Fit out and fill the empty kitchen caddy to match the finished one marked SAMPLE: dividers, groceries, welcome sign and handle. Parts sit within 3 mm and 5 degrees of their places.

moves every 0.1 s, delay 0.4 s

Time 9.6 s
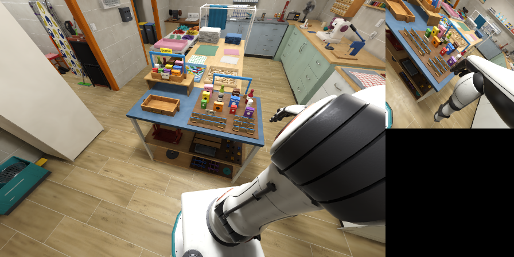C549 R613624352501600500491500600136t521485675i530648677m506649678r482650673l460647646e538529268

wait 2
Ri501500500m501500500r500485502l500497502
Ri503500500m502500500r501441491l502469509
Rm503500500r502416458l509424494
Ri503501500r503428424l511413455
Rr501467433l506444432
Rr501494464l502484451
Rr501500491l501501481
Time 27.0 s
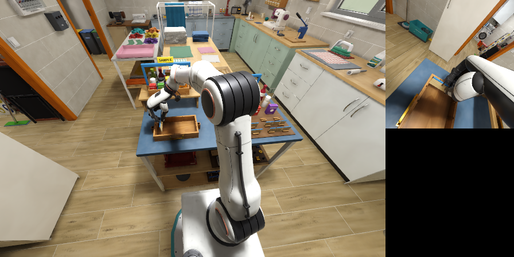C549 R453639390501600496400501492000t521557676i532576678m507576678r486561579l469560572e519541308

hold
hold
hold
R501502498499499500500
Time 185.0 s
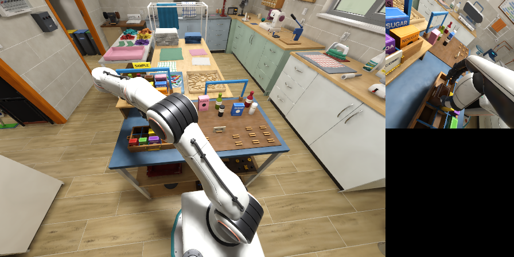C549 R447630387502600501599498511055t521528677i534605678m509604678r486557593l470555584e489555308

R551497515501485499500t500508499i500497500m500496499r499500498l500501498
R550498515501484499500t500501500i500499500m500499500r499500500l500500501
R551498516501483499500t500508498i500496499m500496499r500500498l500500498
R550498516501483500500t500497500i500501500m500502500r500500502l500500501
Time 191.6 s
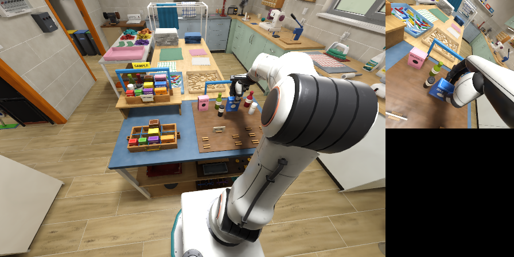C549 R565619415500600503499497600030t522540676i533592678m509592678r486559581l469559573e541532286

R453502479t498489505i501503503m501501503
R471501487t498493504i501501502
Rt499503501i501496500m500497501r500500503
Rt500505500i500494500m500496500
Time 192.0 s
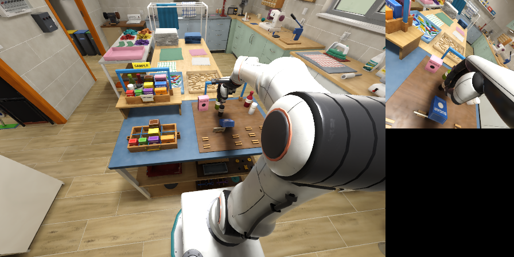C549 R543619406501600503497497600001t523560672i532582675m508582675r486561580l469559573e536529273

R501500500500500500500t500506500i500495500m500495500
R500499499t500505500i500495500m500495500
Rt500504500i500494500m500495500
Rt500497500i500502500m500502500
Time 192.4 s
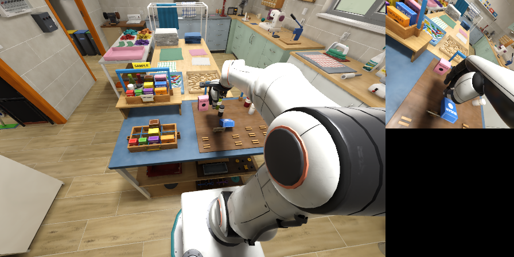C549 R533619401500600503496497600011t521551677i534583678m509583678r486557594l470555585e535529267

R505502498500502501500t500491500i500509500m500509500
R511506495500504501500t500485500i500517501m500515500
R513508494500509502500t500483500i500517500m500517500
R513507494500513503500t500482500i500517500m500517500
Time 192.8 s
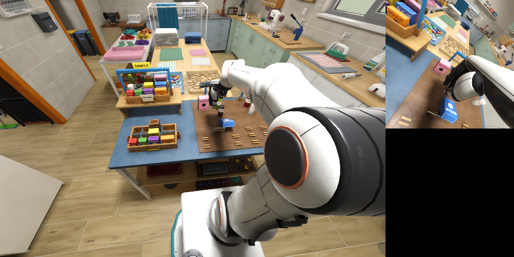C549 R532619401501600503496497600000t521556677i534577678m509577678r486557594l470555585e535529267

R512506495500515504500t500482500i500517499m500518500
R512506494500517504500t500482500i500518500m500518500
R511506495501518504500t500482500i500517500m500517500
R510505495501518504500t500488500i500511500
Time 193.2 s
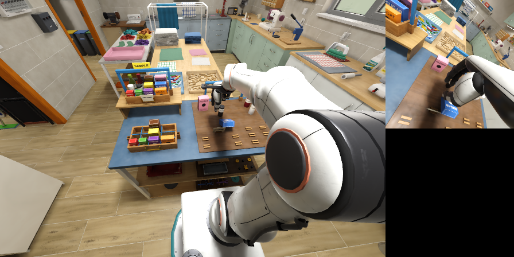C549 R536622400498600503506497600033t521540677i534594679m509594678r486557594l470555585e535529266

R509505495501517504500
R509505495501517503500
R509505495502517503500
R508504496502517503500
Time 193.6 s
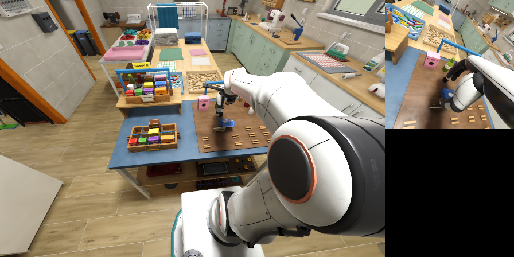C549 R541624398491599505531498595077t521517677i534616678m509616678r486557594l470555585e535529264

R508504495502517503500
R508504496502517503500
R508505495503517503500
R508506495503517502500
